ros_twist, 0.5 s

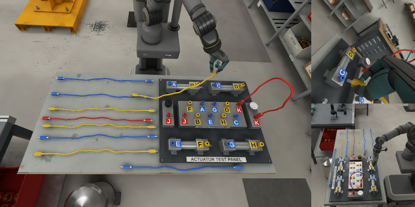R 488 279 978, 19 -1 -98, 26 96 4, 2, tips 14 29 104, 13 50 105, 6 38 52. Base. Camera 907 -13 1482, -44 5 -89, 0 100 5

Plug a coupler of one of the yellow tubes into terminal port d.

twist: {linear: {x: 0.160, y: 0.117, z: -0.052}, angular: {x: -0.04, y: -0.58, z: 0.58}}
gripper: {position: 0.000}
thumb: {thumb_x: 0.000, thumb_y: 0.007, thumb_z: -0.004}
index: {index_x: 0.001, index_y: -0.006, index_z: -0.006}
middle: {middle_x: 0.000, middle_y: 0.000, middle_z: 0.000}
cmd_vel: {linear: {x: 0.000, y: 0.000}, angular: {z: 0.000}}
